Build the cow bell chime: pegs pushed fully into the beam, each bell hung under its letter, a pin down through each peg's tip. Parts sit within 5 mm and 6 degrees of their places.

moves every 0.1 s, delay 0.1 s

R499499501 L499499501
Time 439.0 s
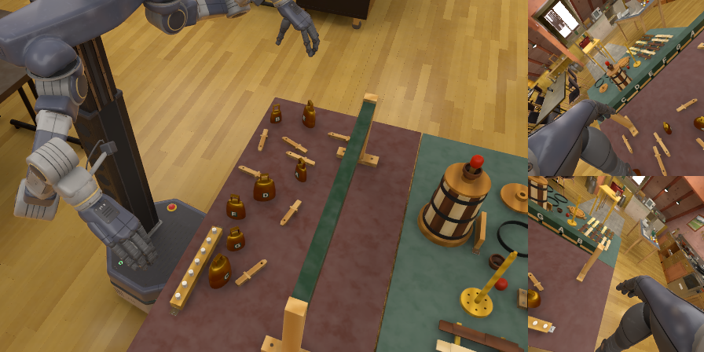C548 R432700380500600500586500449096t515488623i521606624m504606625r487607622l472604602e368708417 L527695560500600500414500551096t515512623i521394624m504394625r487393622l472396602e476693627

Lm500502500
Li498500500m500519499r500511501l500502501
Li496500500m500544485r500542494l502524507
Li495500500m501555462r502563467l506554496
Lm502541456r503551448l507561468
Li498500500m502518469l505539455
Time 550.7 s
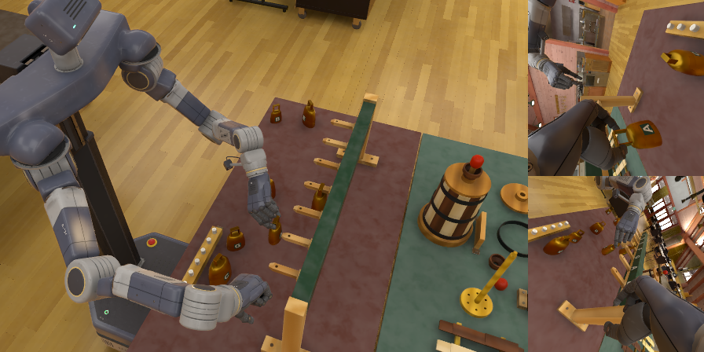C548 R497736361532594489532500595018t515524625i515570625m506543574r490540566l478539560e411715369 L510752432560577477536500593014t515474624i515436626m507455562r490457556l478458551e462751528

L498491479
L500495491
hold
hold
hold
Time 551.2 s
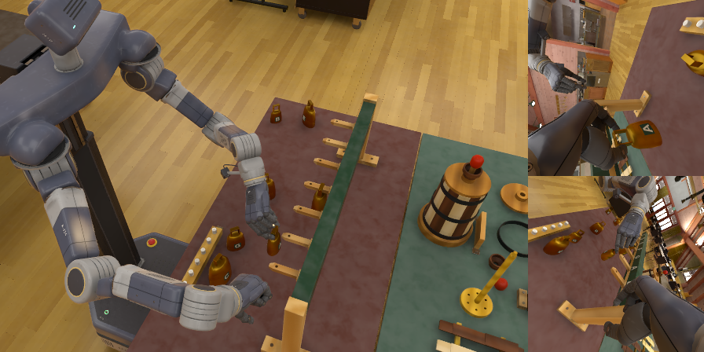C548 R497736361532594489532500595018t515524625i515570625m506543574r490540566l478539560e411715369 L509750423560577477535500593014t515474624i515436626m507455562r490457556l478458551e466746521

hold
hold
L499499502
L499499503
hold
hold
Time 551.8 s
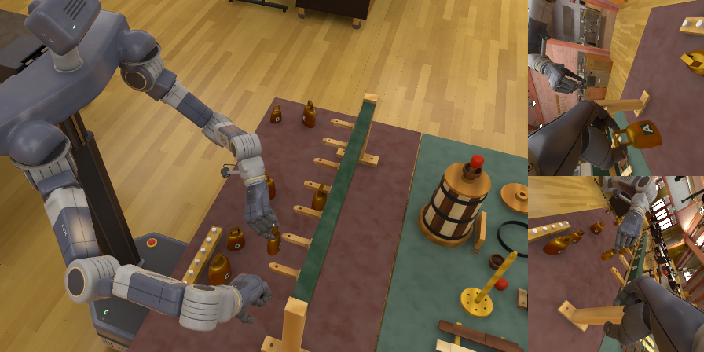C548 R497736361532594489532500595018t515524625i515570625m506543574r490540566l478539560e411715369 L509750424560577477536500593014t515474624i515436626m507455562r490457556l478458551e466747521

hold
L505500498
L511500495
L515500493500501500500
L518500493
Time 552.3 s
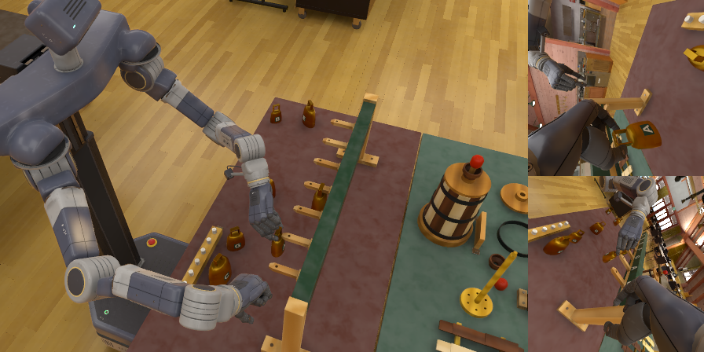C548 R497736361532594489532500595018t515524625i515570625m506543574r490540566l478539560e411715369 L513750422560577477536500593014t515474624i515436626m507455562r490457556l478458551e468744519

L519500493
L518499494
L518499494
L518500495t500486496
L513501496
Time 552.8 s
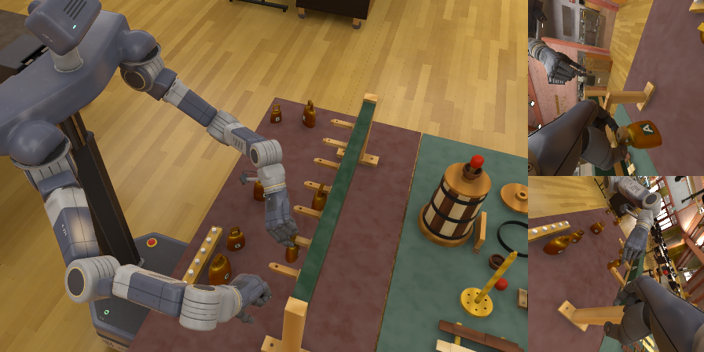C548 R497736361532594489532500595018t515524625i515570625m506543574r490540566l478539560e411715369 L524751417560577477536500593014t515474624i515436626m507455562r490457556l478458551e471739515

L507502498
hold
hold
hold
L500500502t500493499i501508498
L500499502t501500500i500501500
